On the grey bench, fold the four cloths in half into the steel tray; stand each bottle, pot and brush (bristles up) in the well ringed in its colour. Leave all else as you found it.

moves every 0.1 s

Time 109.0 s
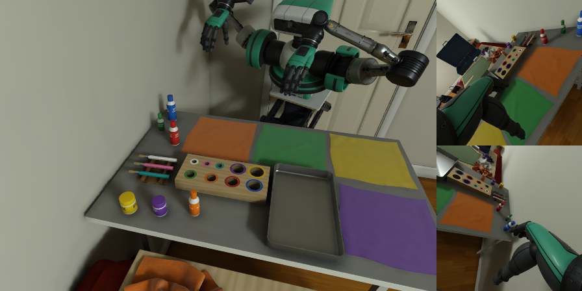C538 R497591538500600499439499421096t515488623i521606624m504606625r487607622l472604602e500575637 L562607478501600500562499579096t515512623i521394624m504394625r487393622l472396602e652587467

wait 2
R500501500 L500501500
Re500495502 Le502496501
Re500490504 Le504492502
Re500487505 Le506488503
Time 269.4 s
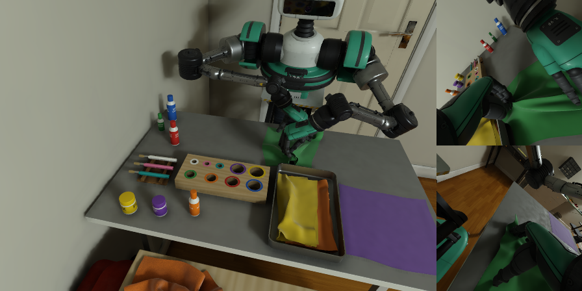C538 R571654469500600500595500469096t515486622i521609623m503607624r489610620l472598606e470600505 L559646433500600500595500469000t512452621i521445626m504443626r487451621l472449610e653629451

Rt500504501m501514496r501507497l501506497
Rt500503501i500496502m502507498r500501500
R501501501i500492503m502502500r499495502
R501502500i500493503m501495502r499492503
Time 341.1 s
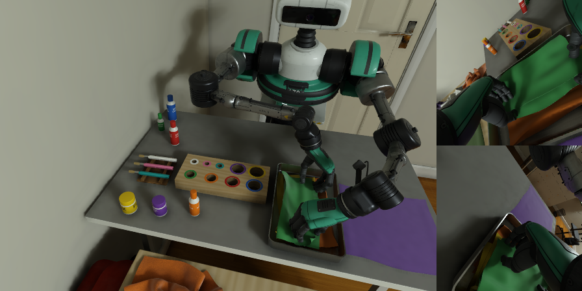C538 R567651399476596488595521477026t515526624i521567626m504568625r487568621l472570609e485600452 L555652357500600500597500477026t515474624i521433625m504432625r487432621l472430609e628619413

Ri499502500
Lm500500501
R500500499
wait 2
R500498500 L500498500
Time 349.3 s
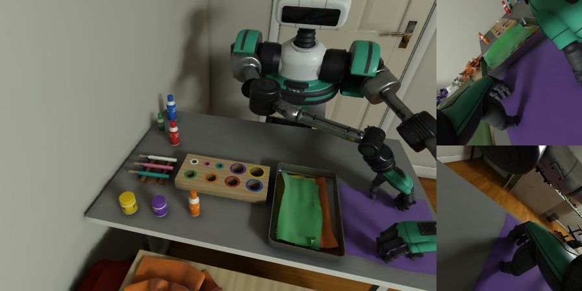C538 R621654386500600499595499470051t515514625i521580625m504580625r487580621l472582609e533602444 L607654343499600500596501470051t515487625i521421625m504421625r487420621l472418609e644613413

Lt501498499
L501504499501500500500
Rt503501499 Lm499499500
hold
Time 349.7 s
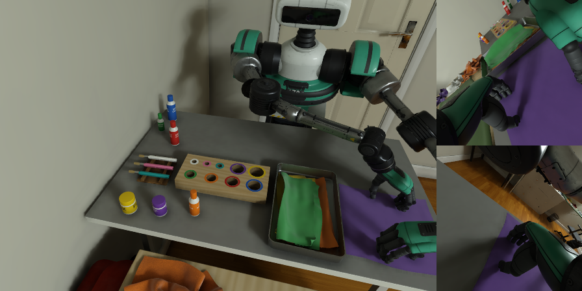C538 R621654386500600500595500470051t515514624i521580625m504580625r487580621l472582609e533602444 L607654343499600500596501470051t515486624i522421625m504420625r487420621l472418609e644613413

Lt500498500
Rt499505500i500494500m500495500r500495500l500495500 Lt500494500i499505500m500505500r500505500l500507500
R500503500t498510501i500489500m500489500r500489500l500490500 Lt500489500i499511500m500511500r500511500l500512500
Rt498511501i500488500m500488500r500488500l500489500 L500504500t500488500i500512500m500512500r500512500l500511500
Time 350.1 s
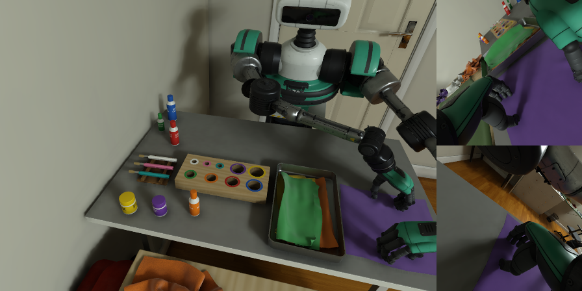C538 R621653386501600500595499470041t516518625i521576626m504573625r487573621l472575609e533602444 L607654343499600500595501470041t515482624i521428625m504423626r487427621l472427609e644613413

Rt499503500i500497500m501500500r500496500l500496500 Lt500499500i500499500m500501500r500504500l500502500
Rt500514497i500493498m500499499r500496500l500496500 Lt501484497i500506499m500505499r500503500l500502500
Rt501522495i500490498m500496499r500497500l500496500 Lt503469490i499514496m500509497r500503500l500502500
Rt501523495i500489498m500493499 L501503499t504459484i499522493m501513496
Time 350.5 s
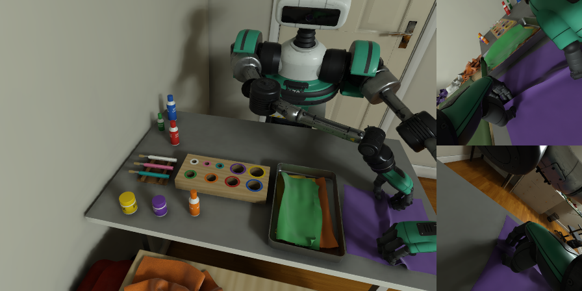C538 R621654386500600500595500470019t516535622i521569625m504568624r487567621l472569609e533602444 L607655343499600500595501470009t517459619i520440623m504429624r487433621l472430609e644613413

Rr500498500 L502503499i500517494m501514497r500504500l501504500
R499503500t500507498i500490498m500496499r500496500l501496500 Lt502485494i500512497m500509499r500505500l501505500
Rt500502500r500496500 L500502500t501492498i500510498m500506500l500505500
R498503500t499497501i500495499m500498500r500496500l500496500 Lt500497500i499508499m500505500r500504500l500504500
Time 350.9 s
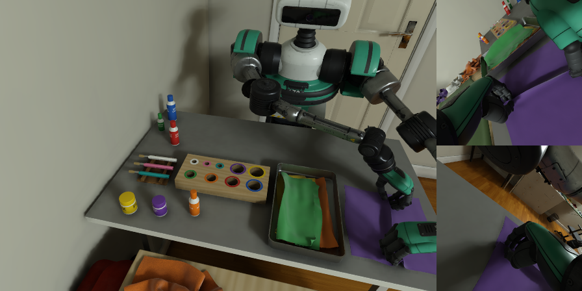C538 R621654386501600500595499470004t517544620i521562624m504563623r487563621l473565609e533602444 L607655343499600500596501470001t517454619i521441624m504436624r487438621l472436609e644613413

Rt499494502i500498500m500499501r500497500l500497500 Lt499500501i500506499r500505500l500505500
R499503499t499493503i500500501m500500501r500497500 L501504500t499503502i500504499m500503500
R499504499t499493503 Lt499505503i500503500m500500501r500504500l500503500
Rl500499500 Lt499506502i500501500l500502500
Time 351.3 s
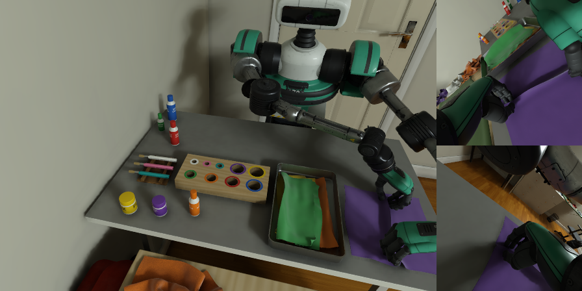C538 R621654386501600500595499470011t515537623i521562625m504563624r487560621l473562609e533602444 L607655344499600500596501470003t516459622i521443624m504439624r487443621l472440609e644613413

Rt500497501r500499500l500498500 Lt500505502l500502500
R499504499t500497501r500499500 L502504499t500504502i500500501r500501500
Rt500496501i500501501m500500501 Lt500504502i500500501m500499501
Lr500501500l500501500
Rr500499500 Lm500500501r500502500l500502500
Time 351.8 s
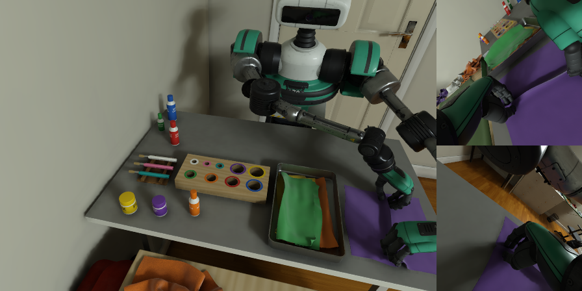C538 R621654386501600500595499470013t515535623i521562625m504563625r487559621l473560609e533602444 L607654343499600500596501471008t515464624i521443625m504439625r487444621l472443609e644613413

Rl500499500 Lm500501500
R499504499
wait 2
R499502499 L502503499
R499501499 L502502499
R499500499
Rm500499500
